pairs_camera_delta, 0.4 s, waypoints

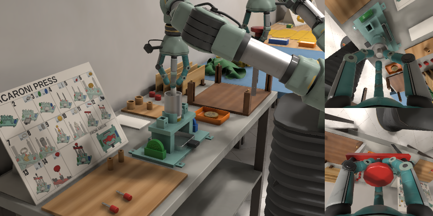R 322 -234 1366, 0 93 37, -69 27 -67, 20, tips 0 -19 146, 16 8 145, -16 8 145. L 33 -83 1284, -3 93 36, -86 -20 46, 25, tips 0 20 147, 18 -11 147, -17 -10 146. Base. Camera 620, 0 -93 -37

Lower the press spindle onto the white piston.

R: position x=-115 y=+37 z=-93 rotation rx=+0.0 ry=+7.6 rz=+3.8 grip=+14 thumb thumb_x=+2 thumb_y=+38 thumb_z=-28 index index_x=-39 index_y=-27 index_z=-41 middle middle_x=+36 middle_y=-25 middle_z=-35 | L: position x=-31 y=+42 z=-87 rotation rx=+5.8 ry=-0.1 rz=+8.1 grip=+1 thumb thumb_x=+0 thumb_y=+0 thumb_z=+0 index index_x=+0 index_y=+0 index_z=+0 middle middle_x=-1 middle_y=+0 middle_z=+0 | base forward=+0 left=+0 turn_left=+0.0
